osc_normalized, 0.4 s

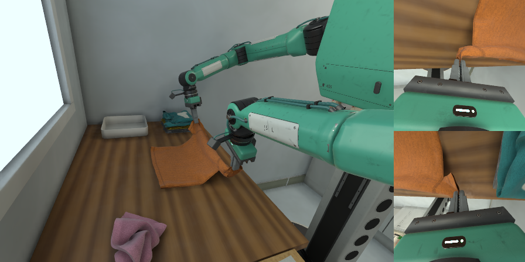R 507 -407 886, -22 22 -95, 14 -96 -26, 3. L 451 -14 887, -14 -28 -95, 15 -96 26, 4. Base. Camera 697 457 1227, -21 -89 -41, -98 19 8

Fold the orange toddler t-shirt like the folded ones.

[-0.001, -0.006, 0.093, -0.011, 0.044, 0.012, 1.00, -0.002, 0.003, 0.141, -0.010, 0.046, -0.015, 0.92, 0.000, 0.000, 0.000]
